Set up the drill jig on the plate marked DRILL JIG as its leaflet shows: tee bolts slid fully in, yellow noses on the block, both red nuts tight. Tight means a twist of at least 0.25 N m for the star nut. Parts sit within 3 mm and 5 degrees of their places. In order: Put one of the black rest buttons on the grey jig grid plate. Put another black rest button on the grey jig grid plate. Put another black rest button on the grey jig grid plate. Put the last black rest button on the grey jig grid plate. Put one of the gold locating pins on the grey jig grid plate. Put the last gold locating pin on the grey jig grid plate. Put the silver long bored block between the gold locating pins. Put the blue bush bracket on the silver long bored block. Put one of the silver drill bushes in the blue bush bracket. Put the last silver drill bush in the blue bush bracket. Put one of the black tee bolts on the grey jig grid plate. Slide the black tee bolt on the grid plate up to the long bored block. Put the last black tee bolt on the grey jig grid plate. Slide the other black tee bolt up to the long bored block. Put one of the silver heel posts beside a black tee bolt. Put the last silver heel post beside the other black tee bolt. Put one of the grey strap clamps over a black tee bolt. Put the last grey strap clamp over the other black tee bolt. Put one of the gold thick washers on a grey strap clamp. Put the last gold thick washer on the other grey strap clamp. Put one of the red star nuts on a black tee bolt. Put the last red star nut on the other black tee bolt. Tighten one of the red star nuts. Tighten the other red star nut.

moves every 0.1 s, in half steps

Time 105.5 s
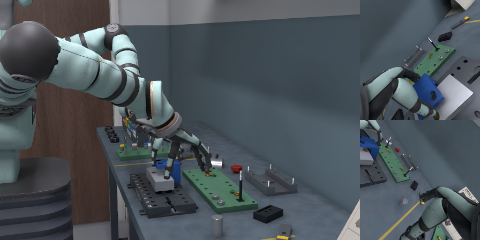C511 R503577484500600500587500550081t513490603i518589604m503590605e439506418 L489596566500600500404500474066t513499605i520421606m505421605e445503612

hold
hold
hold
L497494504
L497494504
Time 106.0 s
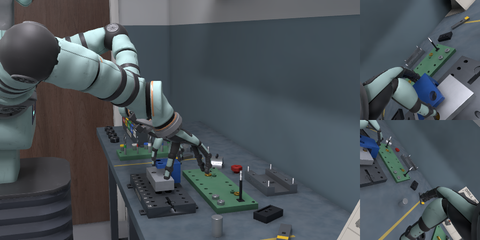C511 R503577484500600500587500550081t513490603i518589604m503590605e439506418 L489596566500600500404499474066t513499605i520421606m505421605e445502613

hold
hold
L497496499t502470497
L498496496501500497500
hold
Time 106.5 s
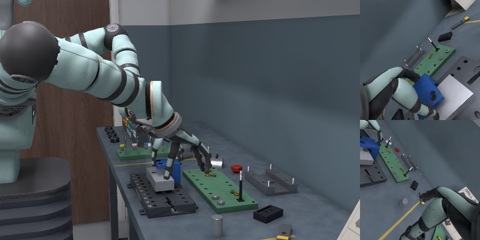C511 R503577484500600500587500550081t513490603i518589604m503590605e439506418 L489596566500600500404500474066t513499605i520421606m505421605e445503612

hold
hold
L498498501
L498502501
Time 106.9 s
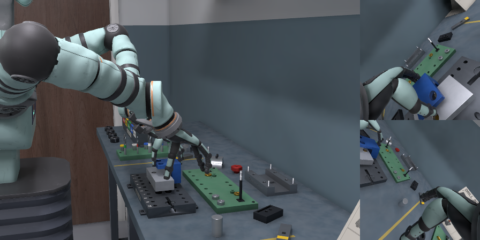C511 R503577484500600500587500550081t513490603i518589604m503590605e439506418 L489596566501600500404500474066t513499605i520421606m505421605e446503612

L498504501
L496504502
L496506502
L497508504
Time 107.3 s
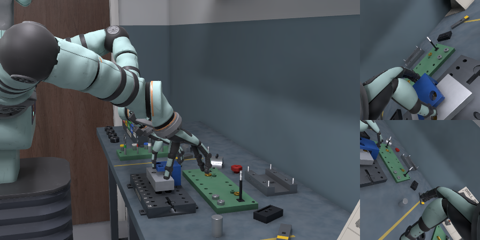C511 R503577484500600500587500550081t513490603i518589604m503590605e439506418 L489598566500600500404500474066t513499605i520421606m505421605e446505612

L497506504500502500500
L496504502
L496502502
hold
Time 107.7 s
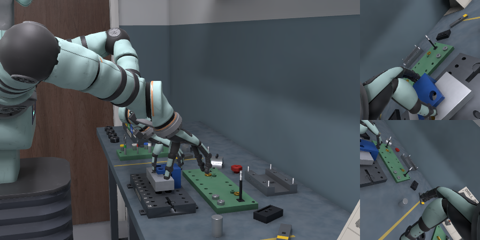C511 R503577484500600500587500550081t513490603i518589604m503590605e439506418 L489600566500600500403500474066t513499605i520421606m505421605e447506612

hold
L498498501500498500500t501477499i500511500m499512499
Lt500492500i500504500m500504500
L496498502t500501500i500499500m500499500
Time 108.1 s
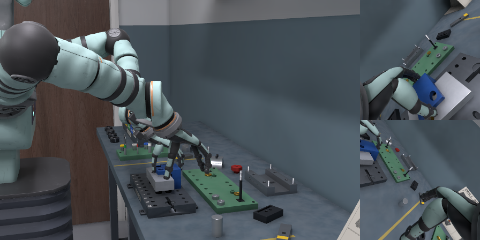C511 R503577484500600500587500550081t513490603i518589604m503590605e439506418 L489600566500600500404500474068t513501604i520420605m505420605e447507612

L496498502500502500500t500501500i500499500m500499500
Lt500501500i500498500m500498500
Lt500501500i500498500m500498500
Lt500503500i499499501m500496500
Li500498500
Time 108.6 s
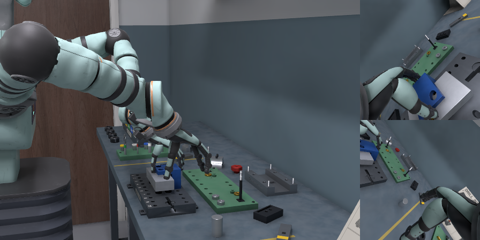C511 R503577484500600500587500550081t513490603i518589604m503590605e439506418 L489601566500600500403500474074t513503604i520417606m505417605e447507612

Lt500503500m500497500
hold
Li500498499
hold
Li500496498
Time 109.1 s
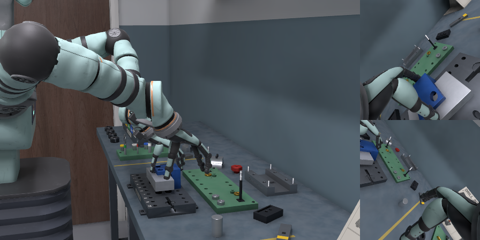C511 R503577484500600500587500550081t513490603i518589604m503590605e439506418 L489600566500600500403500474078t513506604i520418606m506414605e447507612

Ri499500500m500489500
Ri497500500m500467492 Li501495498
Ri496500500m501452473 Li501496497
Ri496500500m502461461 Li501496497
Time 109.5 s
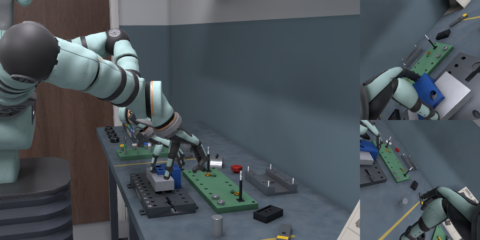C511 R503577484500600500587500550066t513490603i515589604m504548589e439506418 L489601566500600500403500475079t513506604i520415605m506414605e447507612

Rm502480466 Li500499499
hold
Li500501501
hold
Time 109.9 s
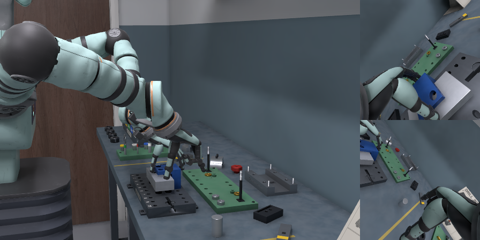C511 R503577484500600500587500550060t513490603i513588604m505537563e439506418 L489601566500600500403500475080t513507604i520414605m506414605e447507612

R500500509t500504501i500495501 L497488504
R510510528t500510501i500490501 L495468507e492474502
R521520550t500512501i500488501 L489456522499502498500e483462520
R530530570t500513500i500491499 L480460553499506498500e472462551
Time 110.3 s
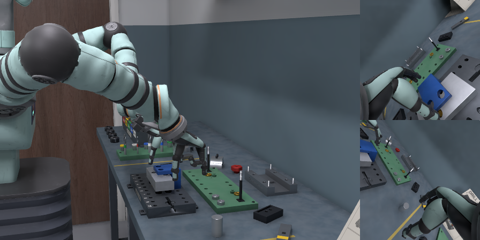C511 R506581492500600500587500550043t513500605i513576606m505536563e446506422 L488594569501600500403501476079t513506604i520415605m506414605e445502614

R536538587t500512500i500492499 L471470578500508500500e463472576
R540540594t500512500i500490500 L464480591501508502500e455480587
R540540594t500504500i500495500 L462486596501508502500e449488588
R538538591t500511499i500490499m500500498 L461486595500508500500e440490588
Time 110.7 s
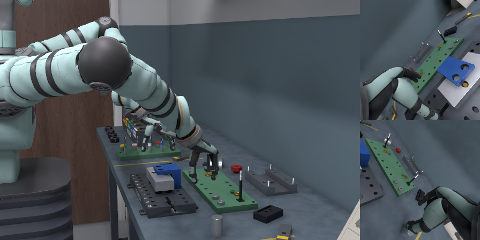C511 R516591512499600499587501550028t513511605i513566605m505536563e465512438 L481590589501600500402501482079t513506604i520415605m506414605e434497633

R539540588t500501500i500497500m499500500 L460488593500508500500e432492582
R540540590t500503500i500496500 L463488594501510502500
R539544588t500503500i500496500m500500501 L463488594501510502500e412508582
R534550579t501515497i502484496m500500498 L463488594500510500500e400520581
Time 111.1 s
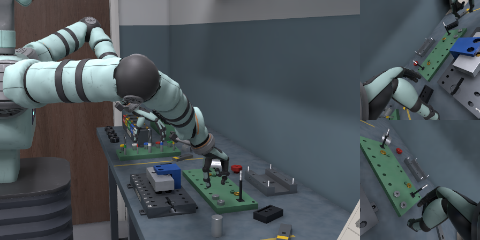C511 R525601531499600499587501550019t513516604i513560605m505536562e477520457 L472588610500600500401500490079t513506604i520415605m506414605e416496652

R525554561t500502500i499500500m501500500 L463488594500510500500e392528574
R512548532i499504501 L461488595500508500500e389526560
R503534510i499508502m500500501 L462486592500508500500e395522541
R499516498502498499500 L465486584501508502500e407518528
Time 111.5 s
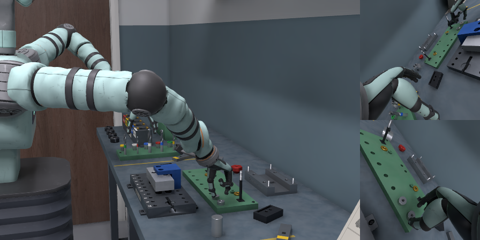C511 R527611538500600499586501550018t513518604i513561606m505536562e480529467 L464586631500600499400500497079t513506604i520415605m506414605e391502665

L470486572503506501500e425512516
R501498497 L478490554502504499500e452510507
L486496534
L494496514
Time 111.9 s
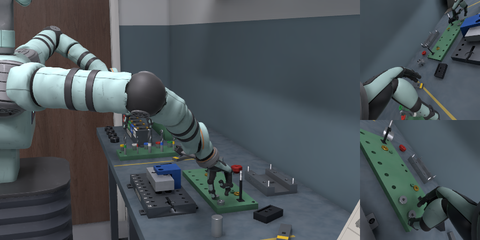C511 R528611538500600500586500551019t513517604i513561606m505536562e480530467 L460585642501600499400501499079t513506604i520415605m506414605e378504668

L499496503
hold
hold
hold
hold
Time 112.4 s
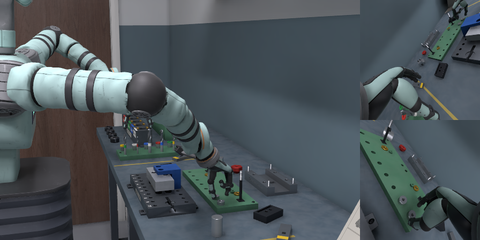C511 R528611538500600500586500551019t513517604i513561606m505536562e480530467 L460584642501600500400501499079t513506604i520415605m506414605e378504668

R498496496 L497496495
R497498495
R498498496
L498498496
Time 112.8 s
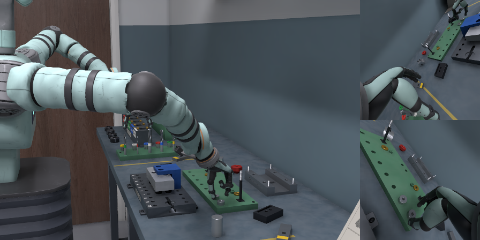C511 R528611537500600500586500551019t513517604i513561606m505536562e480530467 L460584642501600500400501499079t513506604i520415605m506414605e378504668

hold
hold
R498506496
R497516495
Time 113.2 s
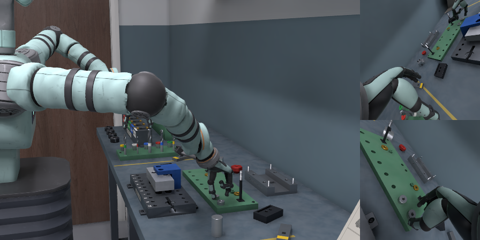C511 R528612537500600500586500551019t513517604i513561606m505536562e480530467 L460585642501600500400501499079t513506604i520415605m506414605e378504668

R498520496
R498516496
R499508498
hold
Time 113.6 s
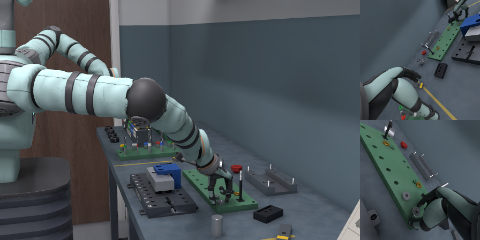C511 R528616537500600500586500551019t513517604i513561606m505536562e480533467 L460585642501600500400501499079t513506604i520415605m506414605e378504668

hold
Rt500502500i500498500
Rt500506500i500494500
hold
R498498496500502500500t500505500i500494500
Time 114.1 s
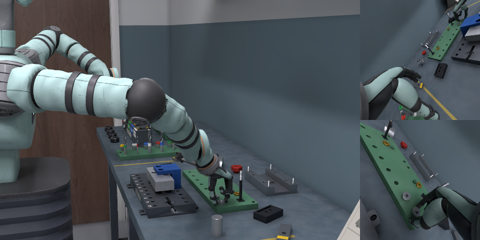C511 R528616537500600500586500551011t513522604i513557606m505536562e480533467 L460585642501600500400501499079t513506604i520415605m506414605e378504668

Rt500504500i500494500
Rt500504500i500494500
Rt500501500i500496499
Rt500505499i501493498m500500499
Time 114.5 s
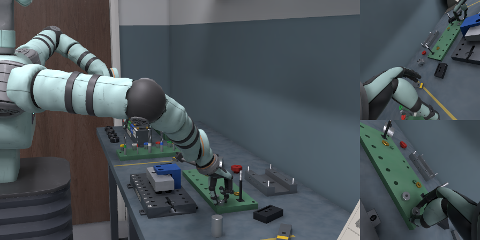C511 R528616537500600500587500550009t513524605i513554606m505536562e480533467 L460585642501600500400501499079t513506604i520415605m506414605e378504668

Rt501509497i502489496m500500497
R497498499t501511497i502488496
R497496499t501512497i502487496m500500497
R496484497m500500497
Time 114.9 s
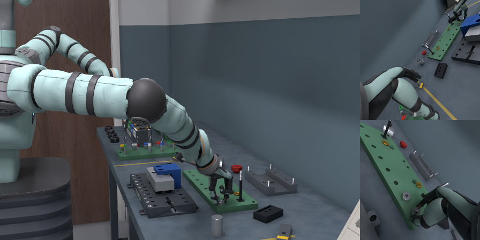C511 R528615537500600500587500550008t513525604i513553605m505536559e480533467 L460585642501600500400501499079t513506604i520415605m506414605e378504668

R496468497
R497452499m500500497
R497436499
R496414500e497442490
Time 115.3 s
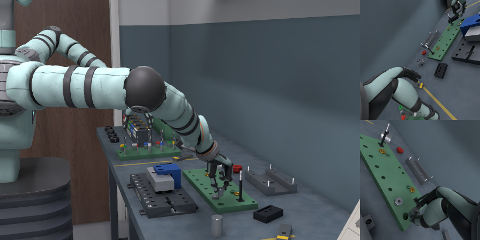C511 R528604537500600500587500550008t513524605i513553605m505537556e480527465 L460584642501600500400501499079t513506604i520415605m506414605e378504668

R487404505m500500498e495430494
R456424520
R425448539
R408470548m500501499
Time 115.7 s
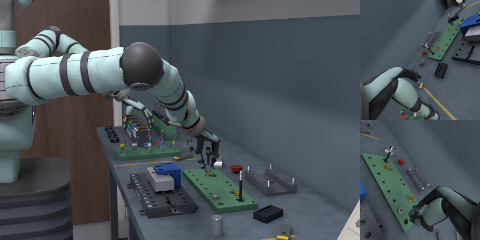C511 R516590543500600500587500550008t513524605i513553605m505537554e478515464 L460585642501600500400501499079t513506604i520415605m506414605e378504668

R401482552
R401490552
R402492551
R406496549
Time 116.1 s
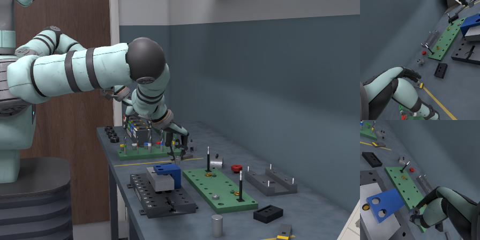C511 R495588555500600500587500550008t513524605i513553605m505537553e480513473 L460585642501600500400501499079t513506604i520415605m506414605e378504668

R414504542
R442518528500498500500
R472530512e504518525
R489520501
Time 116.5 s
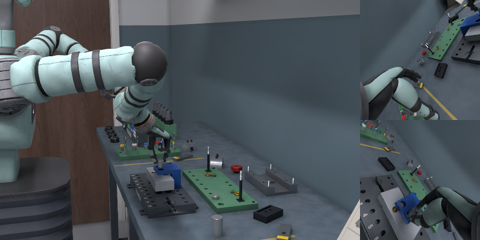C511 R484593560500600500586500551008t513524605i513553605m505538553e481515482 L460584642501600500400501499079t513506604i520415605m506414605e378504668

hold
hold
hold
R499498498
R501502497
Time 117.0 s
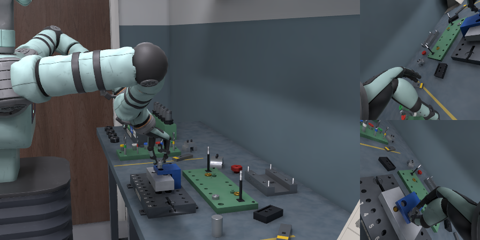C511 R484593560500600500586500551008t513524605i513553605m505538553e481516483 L460585642501600500400501499079t513506604i520415605m506414605e378504668

R501506497501500502500
R499508498
R499506498
R498506496
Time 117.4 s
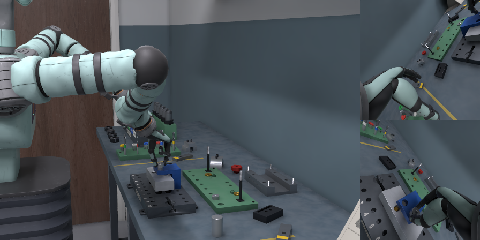C511 R485595560499600500586500551008t513524605i513553605m505538553e481517483 L460585642501600500400501499079t513506604i520415605m506414605e378504668

R498508496
R499508498
R499506498
hold
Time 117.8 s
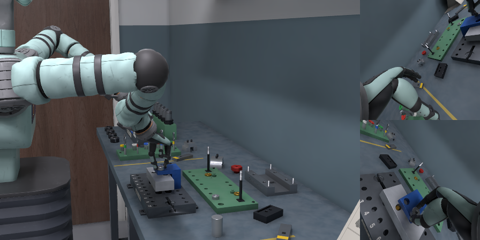C511 R485597560499600500586501551008t513524605i513553605m505538553e481519483 L460585642501600500400501499079t513506604i520415605m506414605e378504668

hold
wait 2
R499500498t501509498i501492498
Rt500503499i500497499
Rt500499500i500501500
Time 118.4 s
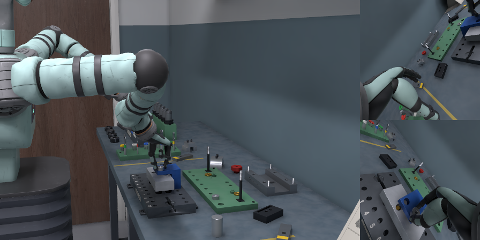C511 R485597560499600500586500551009t513524605i513553605m505538553e481519483 L460585642501600500400501499079t513506604i520415605m506414605e378504668

Rt500499500i500502500
Rt500499500i500503500
R498498496t500498500i500503500
Rt500495499i500507500m500500501
Ri500508500m500499505
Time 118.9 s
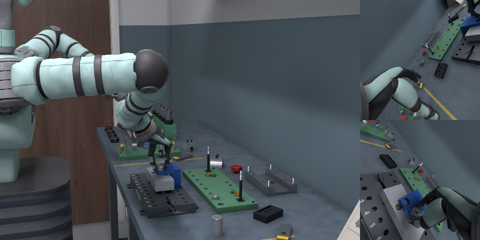C511 R485597560499600500586500551014t513520605i513556605m505538553e481519483 L460585642501600500400501499079t513506604i520415605m506414605e378504668

Rt500497500i499508501m500499506
R501492497i499507500m500499506
R504476495m500500504
R519462493i500501500m500500503
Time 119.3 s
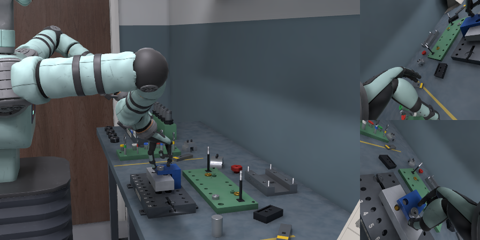C511 R485595560500600500586500551021t513517605i512564605m505536560e481518482 L460585642501600500400501499079t513506604i520415605m506414605e378504668

R547468482i500498500
R574482473i500497500
R587496468
R592502468499502498500
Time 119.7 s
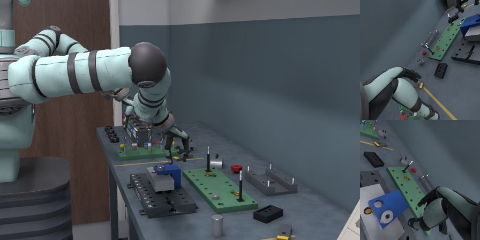C511 R500592555499600500586501551020t513517605i512562605m505536562e480516475 L460585642501600500400501499079t513506604i520415605m506414605e378504668

R592504468e500508487
R588510470e501510493
R582524471
R569542476
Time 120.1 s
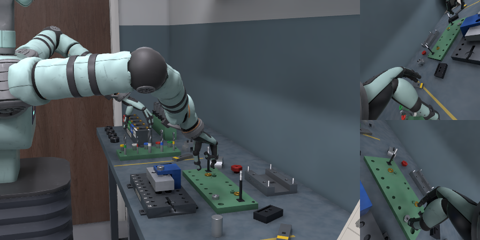C511 R520595549499600499587501550019t513517605i512562605m505536562e480519473 L460585642501600500400501499079t513506604i520415605m506414605e378504668

R536564486
R508572494
R498558496
R497536499
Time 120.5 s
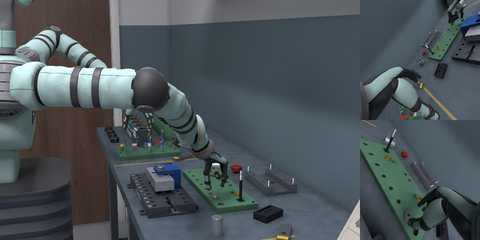C511 R525609547499600499587501550019t513517605i512562605m505536562e481529474 L460585642501600500400501499079t513506604i520415605m506414605e378504668

R496516500
hold
R496498497
hold
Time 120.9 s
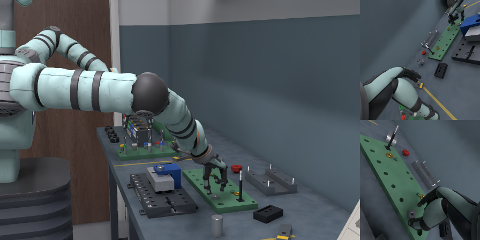C511 R525612547500600499587500550019t513517605i512562605m505536562e481531475 L460585642501600500400501499079t513506604i520415605m506414605e378504668

R498500496
R498510496
R496518497
R497516499
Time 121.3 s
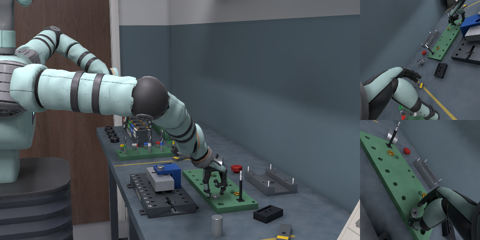C511 R525615547500600499587501550019t513517605i512562605m505536562e481533475 L460585642501600500400501499079t513506604i520415605m506414605e378504668

R499512498
hold
hold
R496498497500498500500t500502500i500499500
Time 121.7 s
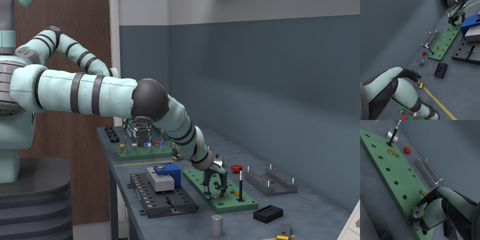C511 R525616547500600500587500550019t513517605i512562605m505536562e481534475 L460585642501600500400501499079t513506604i520415605m506414605e378504668

Rt500506500i500495500
R499498498
R499500498500502500500t500506500i500495500
Rt500505500i500495500
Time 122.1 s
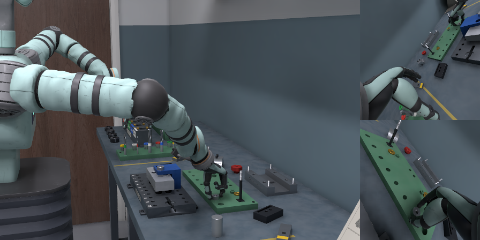C511 R525616547500600500587500550012t512522605i512558605m505536562e481534475 L460585642501600500400501499079t513506604i520415605m506414605e378504668

Rt500505500i500495500
Rt500506499i500495500
Rt501507499i501494500
Rt500503499i500498499
